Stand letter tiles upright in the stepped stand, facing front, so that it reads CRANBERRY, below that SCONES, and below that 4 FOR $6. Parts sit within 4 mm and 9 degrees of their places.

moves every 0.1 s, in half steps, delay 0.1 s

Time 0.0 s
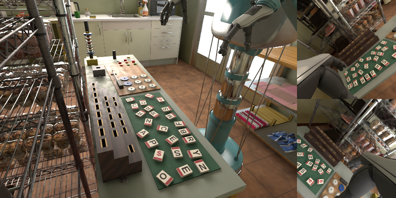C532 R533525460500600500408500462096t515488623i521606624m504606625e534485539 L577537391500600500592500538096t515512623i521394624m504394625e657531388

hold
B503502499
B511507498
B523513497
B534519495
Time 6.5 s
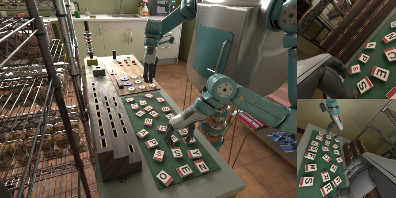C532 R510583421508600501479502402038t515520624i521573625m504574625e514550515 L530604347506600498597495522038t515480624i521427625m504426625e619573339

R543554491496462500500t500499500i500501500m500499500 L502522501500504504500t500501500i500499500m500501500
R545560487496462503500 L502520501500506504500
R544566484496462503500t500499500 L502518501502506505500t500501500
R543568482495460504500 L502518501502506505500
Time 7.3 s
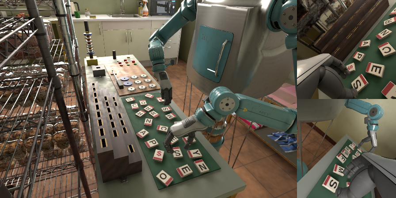C532 R524608416502600499530498405038t515520624i521573625m504573625e518558510 L530611347500600500599500514039t515480624i521427625m504426625e625571338

R503520499498488504500 L502504501501502503500
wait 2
R500500500
R500502500 L500502500
R500516500 L499514502
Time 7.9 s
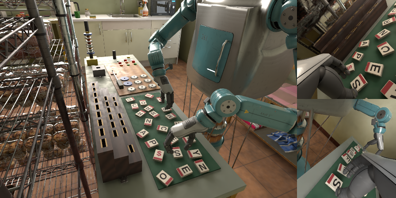C532 R525611416501600498535498407038t515520624i521573625m504573625e518558509 L530611347498600500599502513039t515480624i521427625m504426625e626571338

R499528502 L499528502
R499530502 L499530502
R497526501 L500526500
R500518500 L500518500
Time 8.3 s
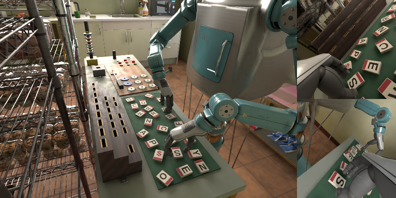C532 R524617416501600498535498406038t515520624i521573625m504573625e519559509 L530617347499600500599501513039t515480624i521427625m504426625e626571339

R500512500 L500510500
L500506500
Rt500501500
hold
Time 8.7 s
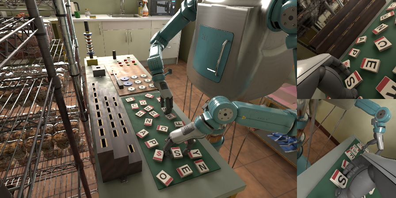C532 R524618416500600499535498406038t515519624i521573625m504573625e520559508 L530618347498600500599502513039t515480624i521427625m504426625e626571339

hold
hold
Rt500501500
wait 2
Rt500503500i500498500m500498500 Lt500498500i500502500m500502500
Rt500505500i500496500m500496500 Lt500496500i500504500m500504500
Ri500496500m500496500 Li500504500m500504500
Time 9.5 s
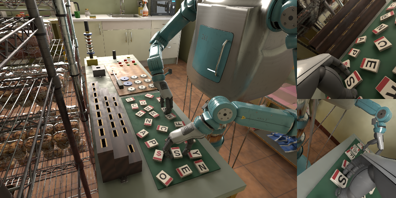C532 R524618416500600499535499406036t515520624i521572625m504571625e520560508 L530618347499600500599501513036t514479624i521428625m504428625e626571339

Ri500496500m500496500 Lt501496500i500504500m500504500
Rt500505500i500496500m500496500 Lt501496500i500504500m500504500
Ri500496500m500496500 Lt501496500i500504500m500504500
Rt500505500i500496500m500496500 Lt501496500i500504500m500504500
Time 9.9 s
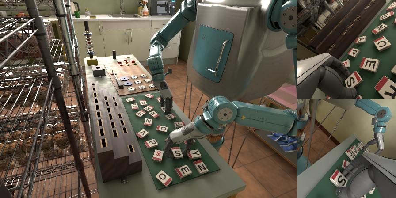C532 R524617416500600499535499406029t515522625i521566625m504566625e519559508 L530618347499600500599501513029t513477624i521433626m504433625e626571339

Rt500501500i500501500m500498500 Lt502499500i500501500m500499500
Rt500505499i500498499m500500499 Lt502496499i500502499m500500499
hold
Rt500506499m500499500 Lt502495500i500503500m500502500
R502504501i500498500 L500504500i500503500
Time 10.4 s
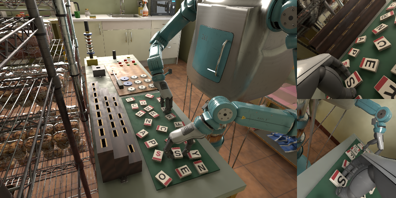C532 R524618416500600499535499406029t515522624i521566625m504566625e519559508 L530618347499600500599501513029t513477624i521433625m504432625e626571339

R502500501 L502498501
R502484501 L502484501
R500470500 L500470500
R500474500 L498474499
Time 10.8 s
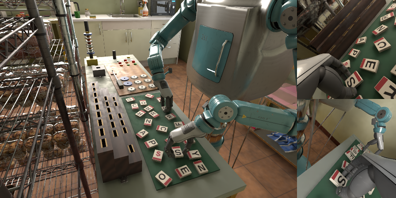C532 R525614416501600498535498406028t515523624i521567625m504566626e519559509 L530614347499600500599501513029t515477625i521433626m504433625e626571339

L500490500
hold
hold
R500492500498504508500 L499492502494504503500
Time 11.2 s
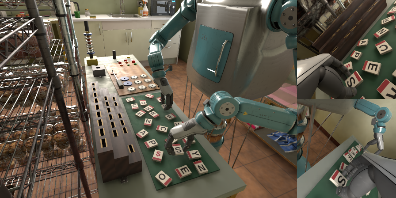C532 R525613416501600498535498406028t515523624i521567625m504566626e519558509 L530613347498600500599502513029t515477625i521433626m504433625e626571339

R498482499497508519500 L498482504485510508500
R496476498495510527500 L497472505478516511500t499495499
R493474496494512533500 L495468506476520512500
R485472494493514535500 L489468508473520513500
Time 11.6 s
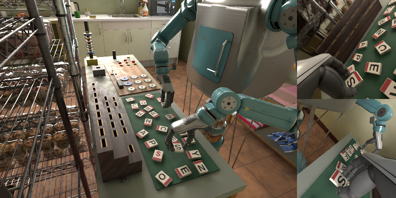C532 R523608416482598496529501404028t515523624i521567625m504566626e522560511 L529608348490599486599510502028t514476625i521433626m504433625e628570337

R479472493492514537500 L486470509472520515500
R472474493494512537500 L484470510474520516500
R467478490497510537500 L481472510475522514500
R459480488497510537500 L477472510474522516500
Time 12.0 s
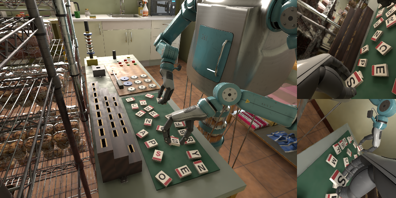C532 R516603414457590495519503402028t515523624i521567625m504566626e526563511 L525601349477592470597519484028t514476625i521433626m504433625e627569336

R455482488496510538500 L474476511474520516500
R451482486496510538500 L471476512474520516500
R447484486499510538500 L469478511476522517500
R440484485499508538500 L468480510476522517500
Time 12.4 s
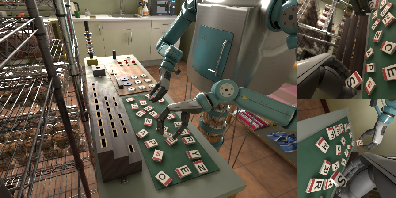C532 R505598411433575497511505401028t515523624i521567625m504566626e529566507 L518595351460582458590525465028t514476625i521433626m504433625e625569335

R438484486498506539500 L465482511476520517500
R436484485498504539500e492504485 L463480510475520518500
R435486487499502540500t501504500m500497499e489500487 L463482510475520518500
R434486488499500540500 L461484509475520518500
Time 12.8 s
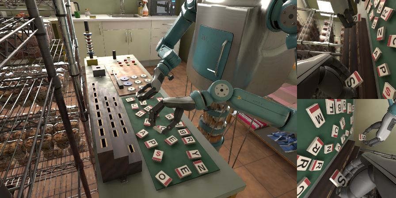C532 R488593408413549499505507400028t515523625i521567625m504566625e528567504 L509590353442565450579528445028t514476625i521433626m504433625e621570333

R437484492499498538500 L461486507475520518500
R437484495499494538500 L461488507476520519500
R441484497497492537500 L461490505477518519500
R445484501495488536500 L461492502476518521500
